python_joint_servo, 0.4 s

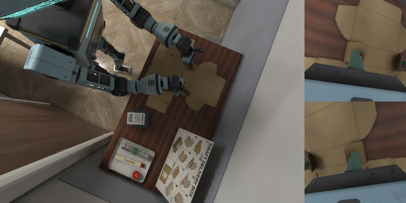R joints 59 -2 -21 60 10 -80 29, 649 -113 53, 38 7 -92, -12 -98 -13, 0. L joints 58 -6 -18 58 7 -69 14, 672 80 54, 50 -16 -85, -13 -99 11, 0. Torso joints 486. Base. Camera 504 -337 1127, -2 9 -100, 96 28 0
right.servo_j([1.029, -0.041, -0.375, 1.055, 0.167, -1.394, 0.500])
right.gripper.move(0.000)
left.servo_j([1.013, -0.103, -0.322, 1.009, 0.129, -1.200, 0.237])
left.gripper.move(0.000)
torso.move(0.486)
base.move(0.000, 0.000, 0.000)

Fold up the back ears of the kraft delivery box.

right.servo_j([0.994, -0.063, -0.341, 0.977, 0.215, -1.251, 0.484])
left.servo_j([0.991, -0.113, -0.281, 0.916, 0.212, -1.081, 0.193])
